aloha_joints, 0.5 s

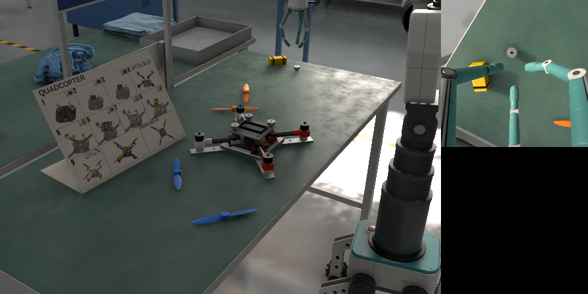R joints 88 76 -77 103 89 -96 -60, 528 -503 122, 0 0 -100, 5 100 0, 40, tips 0 -27 200, 22 13 199, -23 13 199. Torso joints 298. Base. Camera 52 1594 817, 32 -81 -49, -93 -36 0
[1.528, 1.333, -1.347, 1.805, 1.561, -1.680, -1.055, 0.23, 0.000, -0.027, 0.200, 0.022, 0.013, 0.199, -0.023, 0.013, 0.199, 0.298, 0.000, 0.000, 0.000]

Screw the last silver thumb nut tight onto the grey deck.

[1.430, 1.368, -1.384, 1.812, 1.517, -1.555, -1.075, 0.23, 0.000, -0.027, 0.200, 0.023, 0.013, 0.199, -0.023, 0.013, 0.199, 0.298, 0.000, 0.000, 0.000]
